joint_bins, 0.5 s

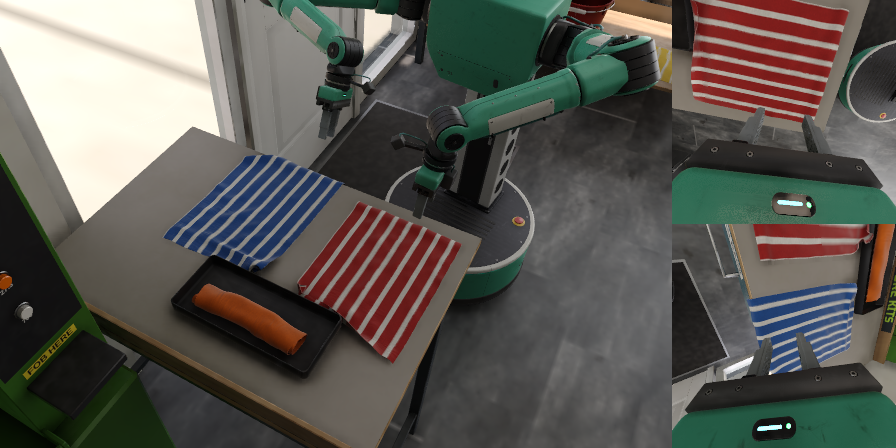R joints 101 51 -97 122 -110 74 -24, 582 -191 952, 48 8 -87, 86 13 49, 36. L joints 123 25 -128 83 -58 68 -40, 686 158 990, 10 -7 -99, -99 -12 -9, 56. Torso joints 538. Base. Camera 1532 536 1941, -54 -39 -75, -59 81 0

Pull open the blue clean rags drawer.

111 93 114 159 78 143 206 83 127 128 128 128 128 127 128 130 130 128 128 128
